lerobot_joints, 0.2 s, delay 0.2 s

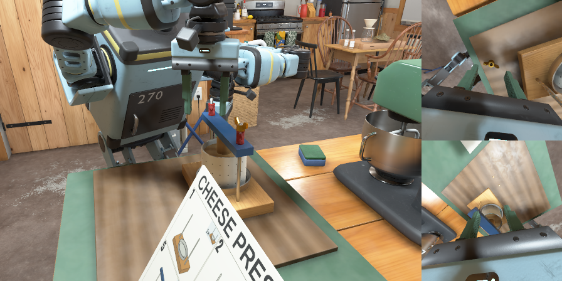R joints 152 21 -109 56 -62 101 77, 616 -209 282, -2 -1 -100, -70 -72 2, 52. L joints 119 20 -86 118 90 -94 -44, 386 33 73, 1 1 -100, 62 -79 0, 58. Torso joints 356. Base. Camera 1060 -555 476, -71 57 -42, 63 78 0
{"right_j1.pos": 151.5, "right_j2.pos": 21.2, "right_j3.pos": -109.3, "right_j4.pos": 56.1, "right_j5.pos": -62.0, "right_j6.pos": 101.5, "right_j7.pos": 76.7, "right_grip.pos": 48, "left_j1.pos": 118.9, "left_j2.pos": 20.2, "left_j3.pos": -85.7, "left_j4.pos": 118.0, "left_j5.pos": 89.7, "left_j6.pos": -94.5, "left_j7.pos": -44.3, "left_grip.pos": 53, "t1.pos": 355.7, "forward.pos": 0.0, "left.pos": 0.0, "turn_left.pos": 0.0}

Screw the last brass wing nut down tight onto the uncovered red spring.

{"right_j1.pos": 151.5, "right_j2.pos": 21.2, "right_j3.pos": -109.3, "right_j4.pos": 56.0, "right_j5.pos": -62.0, "right_j6.pos": 101.4, "right_j7.pos": 76.7, "right_grip.pos": 48, "left_j1.pos": 117.2, "left_j2.pos": 20.7, "left_j3.pos": -87.1, "left_j4.pos": 118.8, "left_j5.pos": 86.8, "left_j6.pos": -93.2, "left_j7.pos": -45.3, "left_grip.pos": 53, "t1.pos": 355.7, "forward.pos": -0.1, "left.pos": 0.0, "turn_left.pos": 0.0}
